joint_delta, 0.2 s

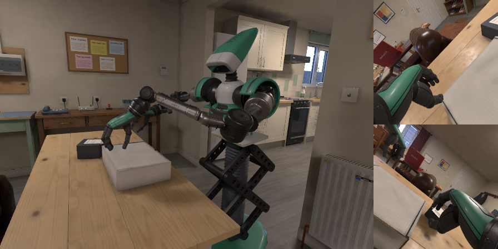R joints 51 75 -57 134 7 -47 75, 529 -193 949, 55 11 -83, 82 14 56, 30, tips 15 24 124, 24 68 125, 6 69 125, -10 40 66, -22 39 59. L joints 78 28 -55 79 48 -73 26, 674 113 961, 5 -1 -100, -97 24 -5, 31, tips 15 -24 125, 21 -70 125, 4 -70 126, -13 -70 122, -28 -73 109. Torso joints 220. Base. Camera 807 875 1205, -47 -86 -21, -88 48 3

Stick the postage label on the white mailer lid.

R447539516469368592604501t500500500i500501500m500501500r500500501l500500500 L492514504524508500491499t500500500i500500500m500500500r500500500l500500500 B500500500
